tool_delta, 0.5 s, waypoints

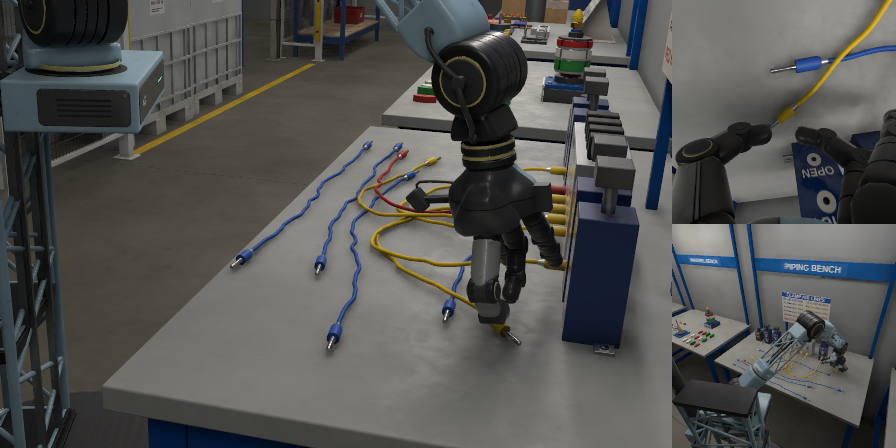R 216 416 911, 20 98 -3, 44 -6 90, 28, tips 0 -27 158, 30 125 157, 0 24 160, -30 124 157. Base. Camera 1293, 1 33 94, 100 -4 0

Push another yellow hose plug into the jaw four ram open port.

R511505520501498501499t500500500i500499500m500499500r500500501 B500500500
